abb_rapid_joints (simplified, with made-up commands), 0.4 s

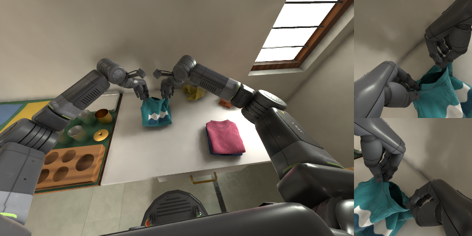R joints 77 23 -69 82 61 -69 42, 581 -21 965, -12 17 -98, 95 31 -6, 0, tips 15 53 118, 23 54 125, 5 58 126, -12 50 121, -27 52 109. L joints 74 30 -63 84 64 -71 34, 586 83 968, -12 -17 -98, -95 32 6, 0, tips 16 -41 125, 22 -54 127, 2 -49 126, -13 -47 122, -28 -49 109. Torso joints 295. Base. Head -8 48. Camera 90 -11 1381, 63 -9 -77, -14 -99 1
T_ROB_R: MoveAbsJ [77.2,22.8,-69.2,82.0,61.4,-69.3,41.7], v10, fine, tool0;
T_ROB_R: g_MoveTo 0.0;
T_ROB_R: Set_thumb [15.0,53.3,118.5];
T_ROB_R: Set_index [23.3,53.9,124.7];
T_ROB_R: Set_middle [4.6,57.7,126.3];
T_ROB_R: Set_ring [-12.4,49.9,121.4];
T_ROB_R: Set_little [-27.4,51.9,109.1];
T_ROB_L: MoveAbsJ [74.0,29.6,-63.2,83.9,63.7,-70.7,34.0], v10, fine, tool0;
T_ROB_L: g_MoveTo 0.0;
T_ROB_L: Set_thumb [15.9,-40.7,125.2];
T_ROB_L: Set_index [21.6,-53.7,126.5];
T_ROB_L: Set_middle [1.8,-48.8,125.7];
T_ROB_L: Set_ring [-12.8,-47.2,121.8];
T_ROB_L: Set_little [-27.6,-48.7,109.4];
Set_torso [295.1];
Set_base [0.0,0.0,0.0];
Set_head [-8.0,48.0];

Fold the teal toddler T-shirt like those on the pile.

T_ROB_R: MoveAbsJ [74.9,19.3,-70.0,72.3,61.3,-64.1,35.0], v150, fine, tool0;
T_ROB_R: Set_thumb [20.1,77.5,102.3];
T_ROB_R: Set_index [19.2,34.0,114.4];
T_ROB_R: Set_middle [5.1,42.4,118.9];
T_ROB_R: Set_ring [-12.4,50.3,121.4];
T_ROB_R: Set_little [-27.3,52.4,109.1];
T_ROB_L: MoveAbsJ [72.9,25.9,-65.4,73.6,64.2,-65.5,27.7], v150, fine, tool0;
T_ROB_L: Set_thumb [21.7,-86.1,97.1];
T_ROB_L: Set_index [18.4,-25.9,112.2];
T_ROB_L: Set_middle [5.5,-37.0,118.3];
T_ROB_L: Set_ring [-12.8,-47.8,121.5];
T_ROB_L: Set_little [-27.0,-48.9,109.3];
Set_torso [294.3];
